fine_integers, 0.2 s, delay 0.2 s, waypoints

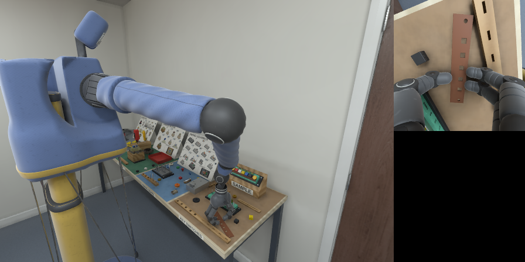R 453 -568 2, 0 0 -100, -93 37 0, 26, tips 0 -26 158, 15 22 159, -15 22 160. Base. Camera -179 -1102 720, 64 72 -26, 75 -67 -1
45303,-56847,167,-17635,25991,2,2599,0,-2635,15805,1517,2239,15947,-1517,2189,15953,0,0,0

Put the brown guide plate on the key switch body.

45258,-56914,2005,-17622,26032,-49,1069,0,-2235,15705,1517,2039,15947,-1517,1989,15953,1,2,-1
